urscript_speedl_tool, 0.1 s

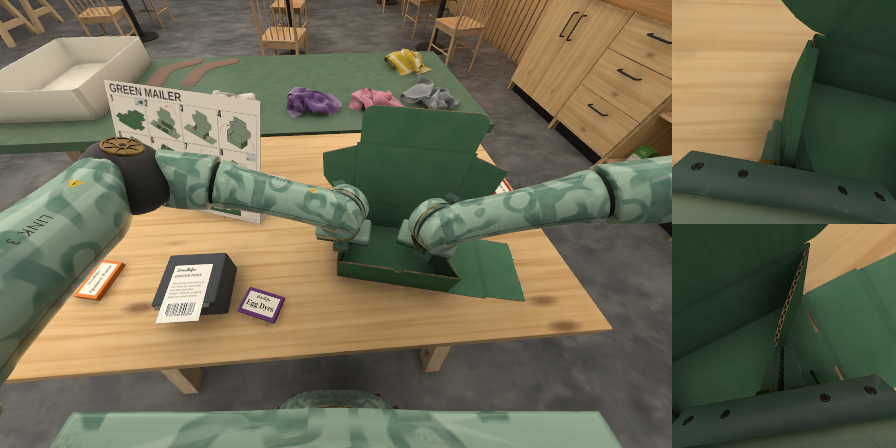R 207 512 310, 19 91 36, 92 -3 -40, 3. L 21 510 328, 5 94 33, 99 0 -16, 10. Base. Head 0 53. Camera 531, 0 80 60, 100 0 0

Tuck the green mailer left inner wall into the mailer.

speedl(in_tool([0.072, 0.009, -0.231, 0.00, 0.00, 0.00]), a=5) # right
rq_move(234) # right
speedl(in_tool([0.000, 0.000, 0.000, 0.00, 0.00, 0.00]), a=5) # left
rq_move(236) # left
set_base([0.000, 0.000, 0.00])
set_head([0.00, 0.00])
